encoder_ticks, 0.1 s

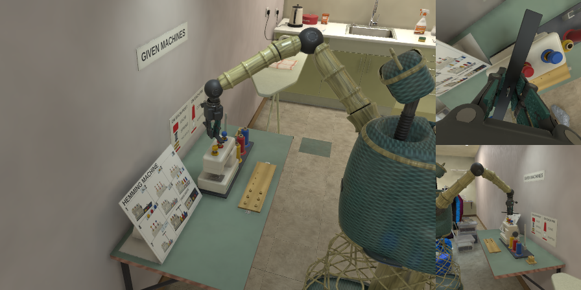R joints 138 24 28 92 -41 -62 80, 806 -214 1065, 0 1 -100, -77 -64 -1, 21. Torso joints 610. Base. Camera 406 1213 1933, 21 -82 -54, -96 -26 2
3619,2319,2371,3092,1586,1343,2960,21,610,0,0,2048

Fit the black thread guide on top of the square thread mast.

3628,2345,2339,3069,1586,1326,2982,0,610,0,0,2048
